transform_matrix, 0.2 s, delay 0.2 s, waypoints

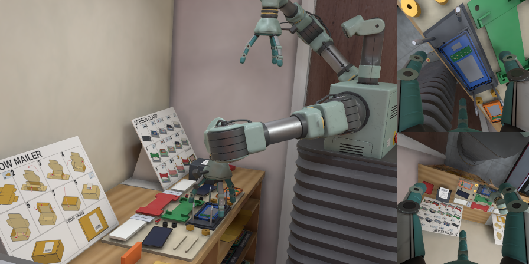R 382 2 512, 0 0 -100, 0 100 0, 142, tips 0 -82 147, 71 41 147, -71 41 147. L 389 292 57, 1 0 -100, 97 22 1, 142, tips 0 81 147, 70 -40 147, -70 -40 147. Base. Camera -282 1517 577, 51 -84 -20, -85 -53 6
right matrix: -1.000 0.002 -0.004 0.382 0.002 1.000 -0.001 0.002 0.004 -0.001 -1.000 0.512; gripper: 0.142; thumb: 0.000 -0.082 0.147; index: 0.071 0.041 0.147; middle: -0.071 0.041 0.147
left matrix: -0.225 0.974 0.007 0.389 0.974 0.225 0.004 0.292 0.003 0.008 -1.000 0.057; gripper: 0.142; thumb: 0.000 0.081 0.147; index: 0.070 -0.040 0.147; middle: -0.070 -0.040 0.147
base: 0.000 0.000 0.000

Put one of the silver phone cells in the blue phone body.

right matrix: -1.000 0.003 -0.003 0.382 0.003 1.000 0.000 0.002 0.003 0.000 -1.000 0.512
left matrix: -0.086 0.995 0.046 0.403 0.996 0.086 0.007 0.305 0.003 0.046 -0.999 0.111; gripper: 0.114; thumb: 0.000 0.066 0.147; index: 0.055 -0.032 0.147; middle: -0.055 -0.032 0.147
base: 0.001 0.000 0.000
